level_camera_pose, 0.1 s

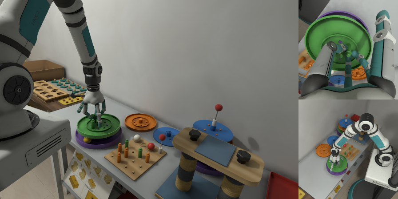R -242 482 816, 0 100 0, 65 0 76, 16, tips 0 -16 145, 96 -31 142, 10 13 145, -9 13 146, -89 -29 145. Base. Camera 583, 4 40 91, 100 -9 0
R440621454500600500565500576016t500500500i500500500m500500500r500500500l500500500 B500500500

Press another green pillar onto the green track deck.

R440620454500600500565500576022t500496500i501500499m502503500r497504500l498499499
